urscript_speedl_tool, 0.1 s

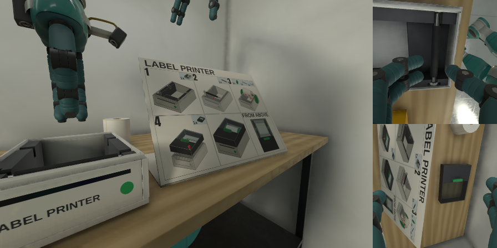R 17 -240 420, -20 95 25, -62 -32 72, 126, tips 0 -75 146, 12 74 147, -12 74 147. L -154 2 194, 11 99 -13, 59 -17 -79, 29, tips 0 24 145, 12 -23 146, -12 -23 146. Base. Head 6 7. Camera 145, 0 12 99, 100 0 0

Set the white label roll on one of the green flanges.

speedl(in_tool([0.000, 0.000, 0.000, 0.00, 0.00, 0.00]), a=5) # right
rq_move(0) # right
set_thumb([0.000, 0.000, 0.000]) # right
set_index([0.000, 0.000, 0.000]) # right
set_middle([0.000, 0.000, 0.000]) # right
speedl(in_tool([-0.017, -0.028, -0.074, 0.01, 0.03, -0.17]), a=5) # left
rq_move(155) # left
set_thumb([0.000, 0.090, 0.000]) # left
set_index([0.000, -0.080, 0.000]) # left
set_middle([0.000, -0.090, 0.000]) # left
set_base([0.000, 0.000, 0.00])
set_head([0.00, 0.00])
